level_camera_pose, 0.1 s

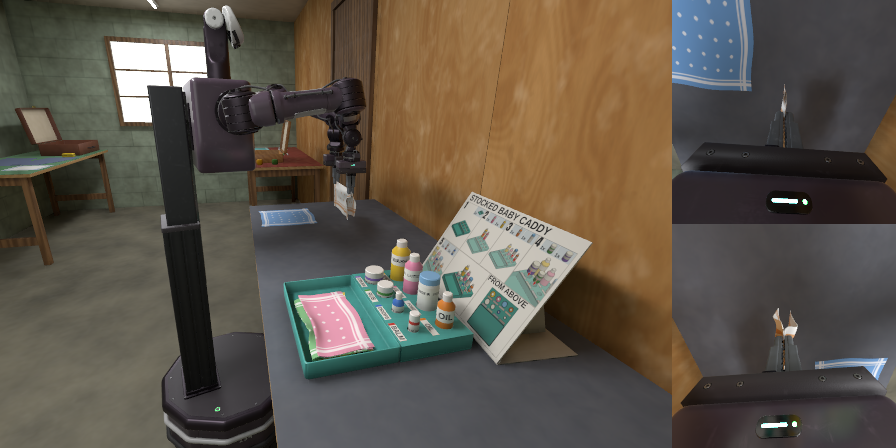R 62 304 1326, 0 100 0, -96 0 -27, 2. L 6 304 1518, 0 100 0, 96 0 28, 2. Base. Camera 493, 0 32 95, 100 -1 0
R516576581500600500404500473002 L501576630500600500596500528002 B500500500

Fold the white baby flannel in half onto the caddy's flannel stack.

R516576581500600500404500473000 L501576629501600500596499528000 B488482500
